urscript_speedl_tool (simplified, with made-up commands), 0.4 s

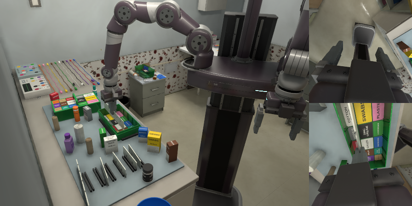R -199 614 960, 0 100 0, 83 0 55, 2. L 381 419 554, 0 100 0, -96 0 29, 94. Base. Camera 718, 1 50 86, 100 -2 0

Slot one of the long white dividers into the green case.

right: speedl(in_tool([-0.001, 0.001, 0.020, 0.00, 0.00, 0.00]), a=5)
right: rq_move(247)
left: speedl(in_tool([0.000, 0.000, 0.000, 0.00, 0.00, 0.00]), a=5)
left: rq_move(0)
set_base([0.000, 0.000, 0.000])
